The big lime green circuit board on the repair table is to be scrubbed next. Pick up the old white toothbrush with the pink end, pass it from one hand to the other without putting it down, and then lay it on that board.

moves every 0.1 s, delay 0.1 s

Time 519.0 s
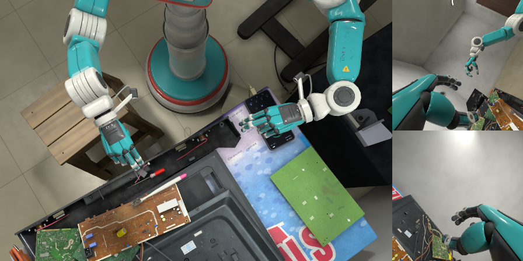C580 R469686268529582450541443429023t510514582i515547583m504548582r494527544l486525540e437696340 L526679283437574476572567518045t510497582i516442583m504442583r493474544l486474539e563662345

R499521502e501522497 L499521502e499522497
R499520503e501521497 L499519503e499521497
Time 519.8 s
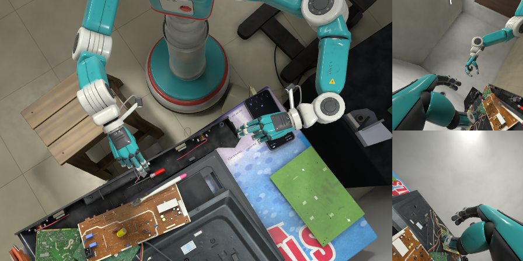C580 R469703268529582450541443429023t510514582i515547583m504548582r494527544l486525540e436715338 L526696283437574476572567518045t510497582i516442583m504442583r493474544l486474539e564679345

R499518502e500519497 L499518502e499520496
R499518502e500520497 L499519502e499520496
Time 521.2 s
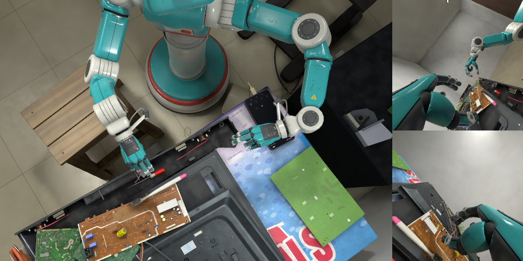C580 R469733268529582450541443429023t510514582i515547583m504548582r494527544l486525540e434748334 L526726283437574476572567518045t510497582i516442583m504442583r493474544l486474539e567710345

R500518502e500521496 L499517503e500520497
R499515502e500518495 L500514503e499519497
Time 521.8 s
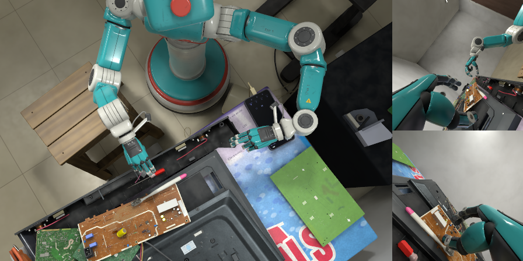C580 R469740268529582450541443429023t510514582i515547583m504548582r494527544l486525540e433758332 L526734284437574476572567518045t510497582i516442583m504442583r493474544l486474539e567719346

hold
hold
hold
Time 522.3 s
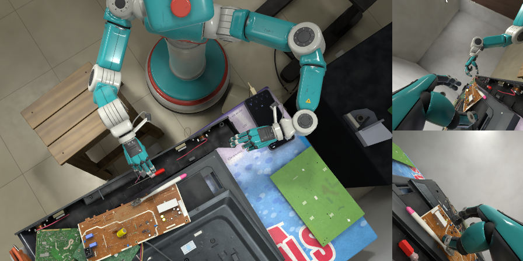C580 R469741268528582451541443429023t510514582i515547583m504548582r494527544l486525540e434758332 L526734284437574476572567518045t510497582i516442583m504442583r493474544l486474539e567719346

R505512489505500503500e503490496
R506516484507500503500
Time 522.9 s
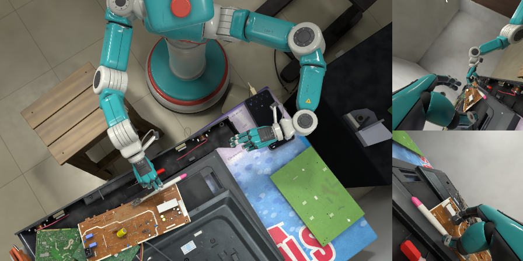C580 R474752258521591464545458421023t510514582i515547583m504548582r494527544l486525540e441751329 L526734284437574476572567518045t510497582i516442583m504442583r493474544l486474539e567719346

R503514494
R502511497
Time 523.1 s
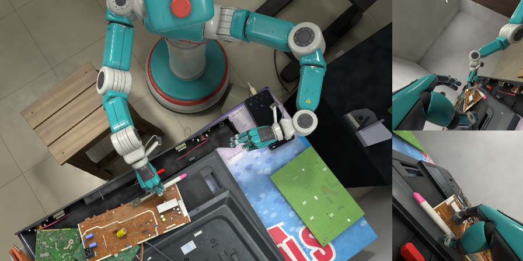C580 R475755256521591465546459421023t510514582i515547583m504548582r494527544l486525540e442751329 L526734284437574476572567518045t510497582i516442583m504442583r493474544l486474539e567719346

R501508500500500500500
R500505501
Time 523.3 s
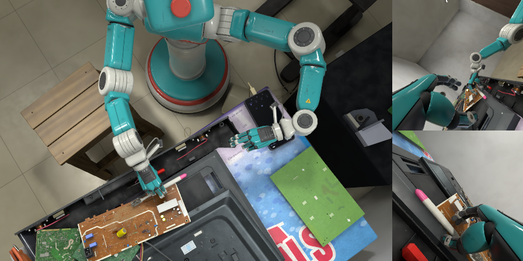C580 R475757255521591465546459421023t510514582i515547583m504548582r494527544l486525540e443751329 L526734284437574476572567518045t510497582i516442583m504442583r493474544l486474539e567719346

hold
hold
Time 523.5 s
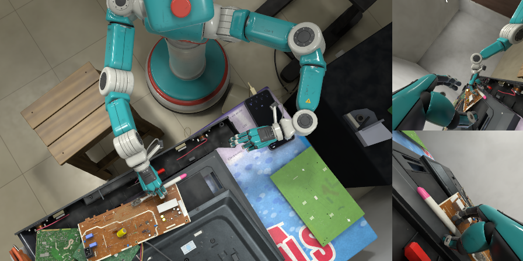C580 R475758255521591465546459421023t510514582i515547583m504548582r494527544l486525540e443751329 L526734284437574476572567518045t510497582i516442583m504442583r493474544l486474539e567719346

Rt500507500i500494500m500496501
hold
Rt500507500i500494500m500496501
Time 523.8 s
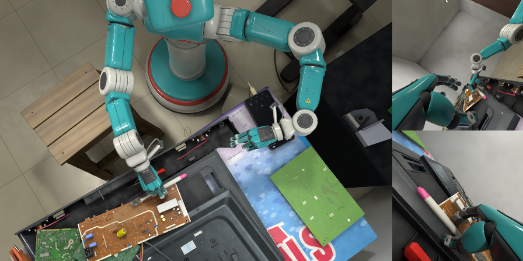C580 R475758255521591464546459421019t510517582i515545583m504547583r494527544l486525540e443751329 L526734284437574476572567518045t510497582i516442583m504442583r493474544l486474539e567719345

Rt500506500i500494500m500494500
Rt500506500i500494500m500493500
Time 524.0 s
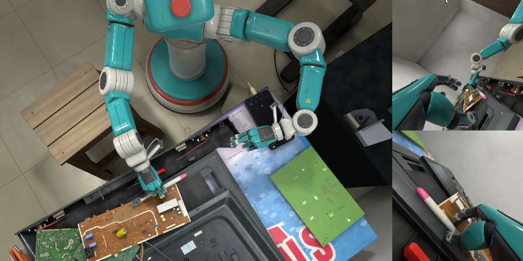C580 R475757255521591464546459421013t510521583i515542583m504546583r494527544l486525540e443751329 L526734284437574476572567518045t510497582i516442583m504442583r493474544l486474539e567719345

Rt500501499i500498499m500493499
Rm500493499
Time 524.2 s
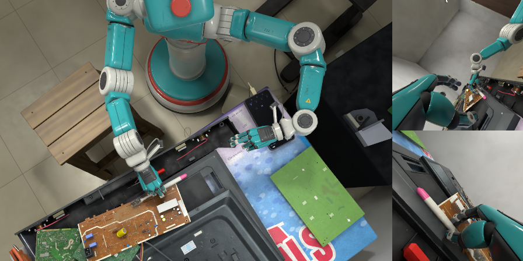C580 R475757255521591464546459421010t510522583i516541584m505543584r494527544l486525540e443751329 L526734284437574476572567518045t510497582i516442583m504442583r493474544l486474539e567719345

Rm500493499
hold
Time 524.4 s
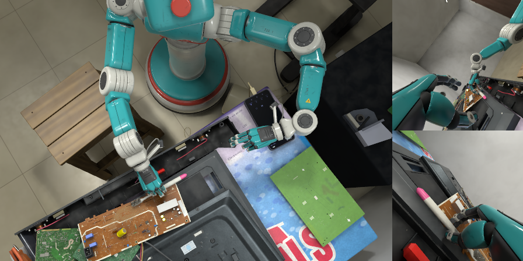C580 R475757255521591464546459421010t510521582i516540583m505541583r494527544l486525540e443751329 L526734284437574476572567518045t510497582i516442583m504442583r493474544l486474539e567719345

Rt500501500m499497500
Rt501507498i500497499m499497498r500500499l500501499
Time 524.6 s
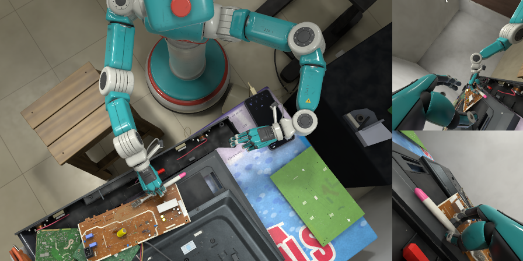C580 R475757255521591464546459421010t510520582i516540583m505540583r494527544l486525540e443751329 L526734284437574476572567518045t510497582i516442583m504442583r493474544l486474539e567719345

Rt501511497i499496499m499495498r500500498l501500498
Rl501500498
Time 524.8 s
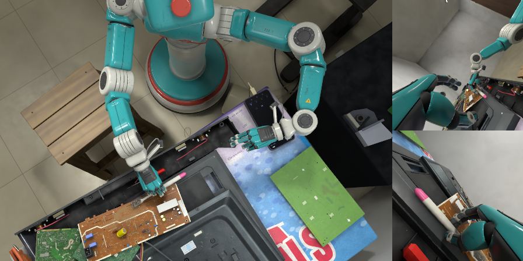C580 R475757255521591464546459421009t510521582i516540583m504540583r494527544l486526539e443751329 L526734284437574476572567518045t510497582i516442583m504442583r493474544l486474539e567719345

Rm500495498r500500498l501500498
Rt501508497i500495498r500500498
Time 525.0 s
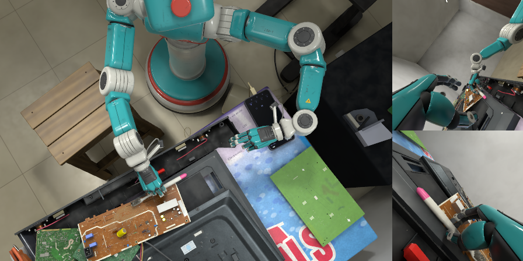C580 R475757255521591464546459421008t510522582i515540583m504540583r494527542l486526538e443751329 L526734284437574476572567518045t510497582i516442583m504442583r493474544l486474539e567719345

Rl500500498
Rr500500498
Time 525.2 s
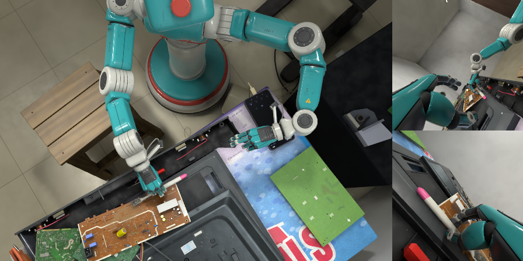C580 R475757255521591464546459421008t510522582i516540583m505540582r494527541l486526537e443751329 L526734284437574476572567518045t510497582i516442583m504442583r493474544l486474539e567719345

hold
R499498503
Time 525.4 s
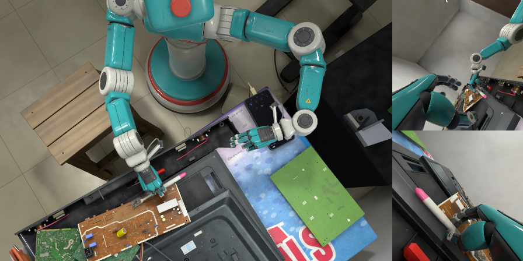C580 R475757255521591464546459421008t510521582i516539582m505540582r494527540l486526536e443751329 L526734284437574476572567518045t510497582i516442583m504442583r493474544l486474539e567719345

R499494504 L498498503500501500500
R500486508500498499500 L494495507500505501500
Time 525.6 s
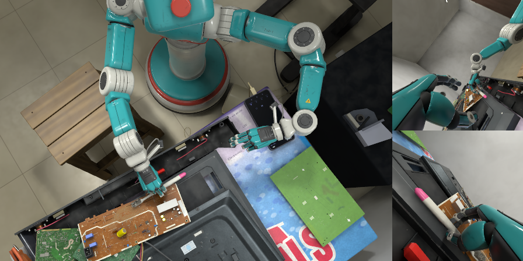C580 R475757255521591465546459421008t510521582i516539582m505540582r494527539l486526536e443751329 L526734284437574476572567518045t510497582i516442583m504442583r493474544l486474539e567719345

R501478512499495498500t500509497i499496499m499496499r500501499l500501499 L488491513501509501500
R504473516498490497500 L480486518501514501500
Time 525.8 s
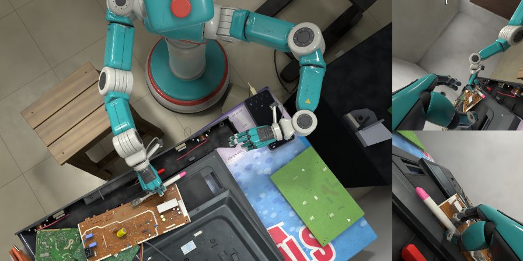C580 R475754257522591465547459422008t510521582i516539582m505540582r494527539l486526536e442750329 L525733285435573479572568515045t510497582i516442583m504442583r493474544l486474539e567718345

R508472521496486495500e492494500 L474482523502518502500
R513476525495482493500 L473481524503520503500
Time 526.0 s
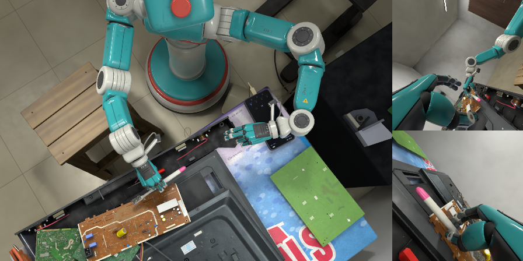C580 R477748260527590465552456427008t509521582i516539582m504540583r494528539l486526535e440749329 L520729289433573487573568507045t510497582i516442583m504442583r493474544l486474539e565716344

R516480527495478492500 L474483522502519502500
R519483527495476492500 L480487517502515502500
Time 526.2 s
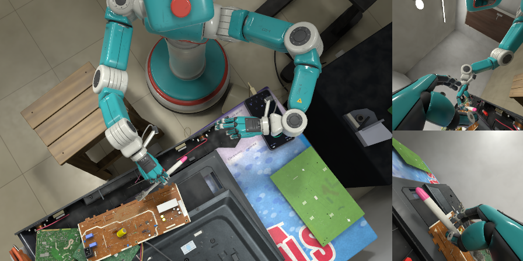C580 R480743265537587466559450437008t509521582i516539583m504540583r494528539l486527535e439750329 L514725294430572499572570498045t510497582i516442583m504442583r493474544l486474539e563714342

R521485528495475492500 L487491512502510501500
R521486528494475491500 L494495507
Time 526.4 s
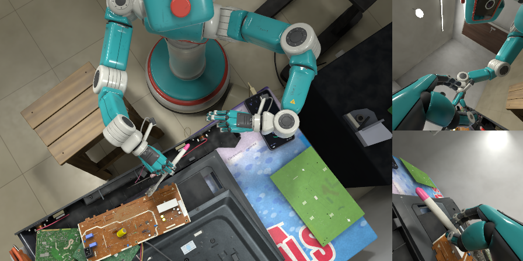C580 R485739271547583471567445450008t509521582i516539583m504540583r494528539l486527535e440750329 L510723297430571507570571492045t510497582i516442583m504442583r493474544l486474539e561713341

R521486528494475491500
R520487526495477492500e506496499
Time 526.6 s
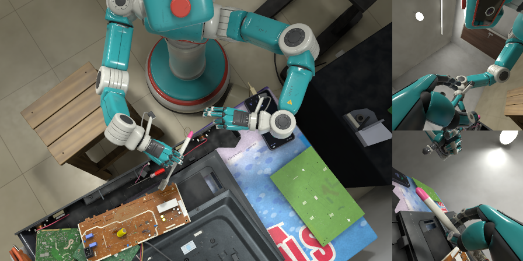C580 R489736276558579477571438466008t509521582i516539583m504540583r494528539l486527535e442751329 L510722298430571509570571491045t510497582i516442583m504442583r493474544l486474539e561713341

R517489523496480493500e502493499
R512492517497485494500e502494499
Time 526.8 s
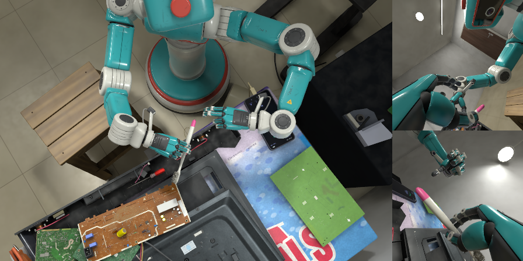C580 R494734282565575485572433480008t509521582i516539583m504540583r494528539l486527535e442750329 L510722298430571509570571491045t510497582i516442583m504442583r493474544l486474539e561713341

R507494512498490496500
R503496507499495498500
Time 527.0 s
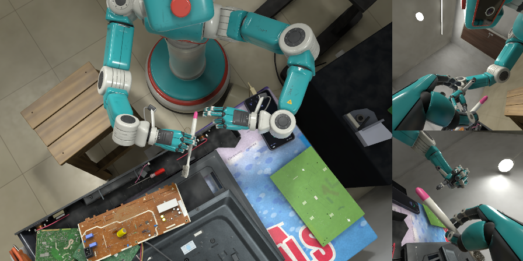C580 R497732285569572490571430488008t509521582i516539583m504540583r494528539l486527535e443749328 L510722298430571509570571491045t510497582i516442583m504442583r493474544l486474539e561713341

hold
hold
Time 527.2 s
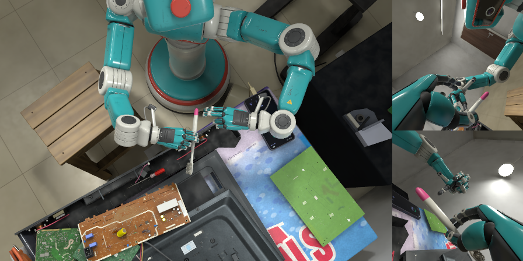C580 R497731286570571491570429490008t509521582i516539583m504540583r494528539l486527535e443749328 L510722298430571509570571491045t510497582i516442583m504442583r493474544l486474539e561713341

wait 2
R500500502
L500500501
R500500501
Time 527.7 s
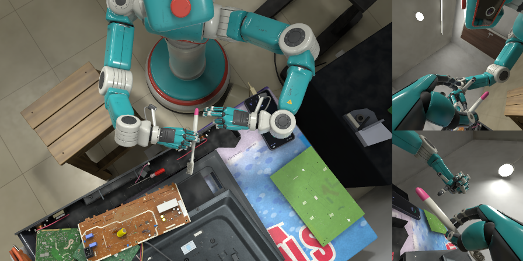C580 R497732286570571491570430490008t509521582i516539583m504540583r494528539l486527535e443749328 L510722298430571509570571491045t510497582i516442583m504442583r493474544l486474539e561713341

hold
hold
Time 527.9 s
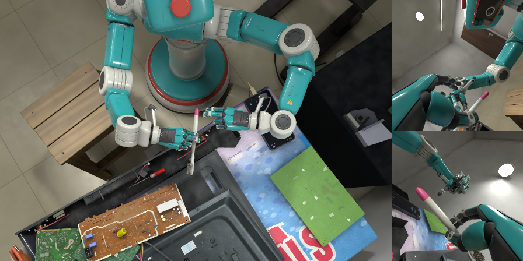C580 R497732285570571491570430490008t509521582i516539583m504540583r494528539l486527535e443749328 L510723298430571509570571491045t510497582i516442583m504442583r493474544l486474539e561713341

hold
Rt502509498i499495498r499500499l500501500 L496502502499500500500t500495500i500504500m500505500
L491507503499499500500
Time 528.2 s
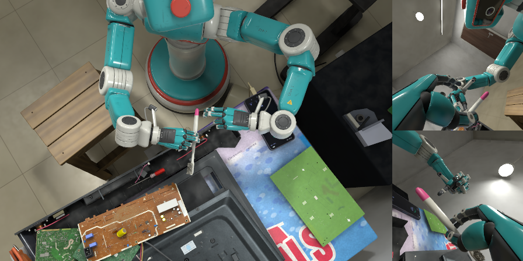C580 R497732285570571491570430490008t509521582i516539582m504540583r494528538l486527535e443749328 L509723298430571509570571491043t510496582i516443583m504443583r493474544l486474539e561713341

L486513504499498500500t500495500i500504500m500505500
L483516504499498500500t500495500i500504500m500505500
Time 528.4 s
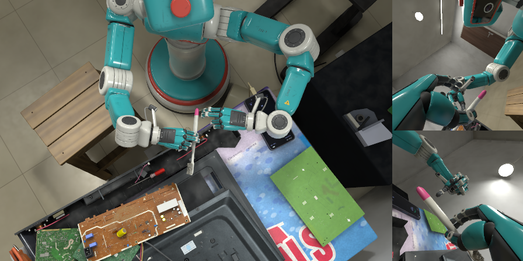C580 R497732285570571491570430490008t510521582i516539582m504540583r493528538l486527535e443749328 L506726298430571507570571491036t510492582i516446583m504446583r493474544l486474539e561713341

L483515504499499500500t500496500i500505500m500505500
L486513504t500496500i500505500m500505500
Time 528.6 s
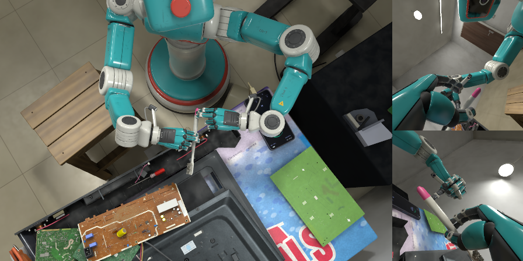C580 R497732285570571491570430490008t510521582i516539582m504540583r493528538l486527535e443749328 L503729299429571506570571491031t510489582i516448583m504450583r493474544l486474539e561714340

L490509503t500496500i500506500m500505500
L494504502t500496500i500506500m500505500
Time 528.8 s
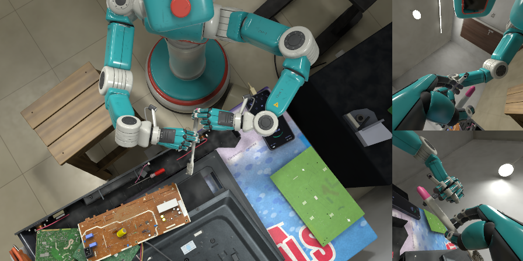C580 R497732285570571491570430490008t510521582i516539582m504540583r493528538l486527535e443749328 L501731299429571506570571491026t510487582i516452583m504453583r493474544l486474539e561714340

L497501502t500496500i500506500m500506500
L499500502t500496500i500506500m500506500
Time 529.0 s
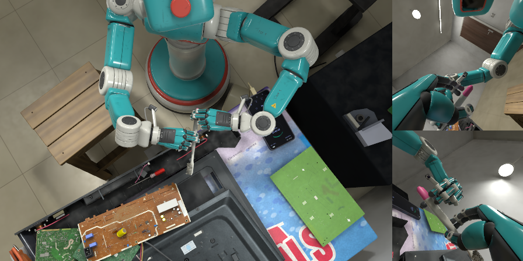C580 R497732285570571491570430490008t510521582i516539582m504540583r493528538l486527535e443749328 L500732299429571506570571491020t510485582i516456583m504456583r493474544l486474539e561714339

Lt500495500i500506500m500506500
Rt500510497 Lt500495500i500506500m500506500
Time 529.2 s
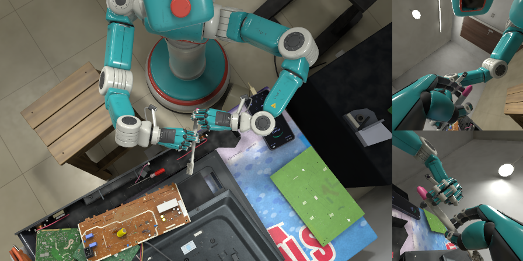C580 R497732285570571491570430490008t510521582i516539582m504540583r493528538l486527535e443749328 L500732299429571506570571491013t510483582i516459583m504460583r493474544l486474539e561714339

Lt500495500i500507500m500506500
Lt500495500i500507500m500506500
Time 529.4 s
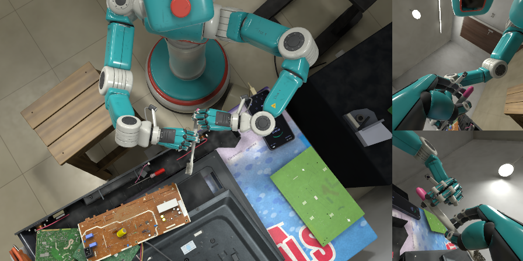C580 R497732285570571491570430490008t509521582i516539582m504540583r493528538l486527535e443749328 L500732299429571506570571491007t510480582i516463584m504463583r493474544l486474539e561714339

Lt499495500m500505499
Lt500495498m500503498
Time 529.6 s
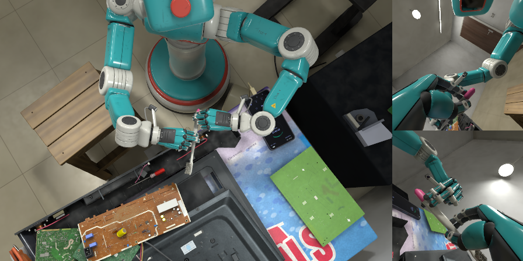C580 R497732285570571491570430490008t509521582i516539582m504540583r493528538l486527535e443749328 L500732299429571506570571491005t510480583i516465583m504465584r493474544l486474539e561714339

Lt501489496i498505498m500504497r500500499l500500499
Lr500500498l500500498
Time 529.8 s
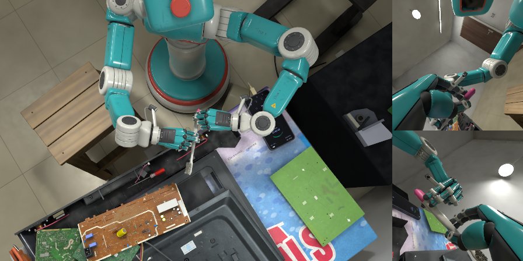C580 R497732285570571491570430490008t509521582i516539582m504540583r493528538l486527535e443749328 L500732299429571506570571491004t510479582i516466583m504465583r493474543l486474539e561714339

Lt501489496i498506498m500506497
Lr500500498
